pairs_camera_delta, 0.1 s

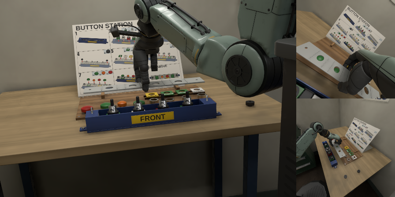R -13 -48 994, 6 95 30, -12 -29 95, 52, tips 20 21 148, 31 92 150, 8 92 150, -13 52 67. Base. Camera 331, -7 -95 -29

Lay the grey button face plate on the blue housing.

position x=+8 y=+8 z=-47 rotation rx=-0.5 ry=+0.0 rz=-0.2 grip=-15 thumb thumb_x=+2 thumb_y=+25 thumb_z=-5 index index_x=-1 index_y=-14 index_z=-2 middle middle_x=+0 middle_y=-13 middle_z=-3 ring ring_x=+0 ring_y=+0 ring_z=+0 | base forward=+0 left=+0 turn_left=+0.0
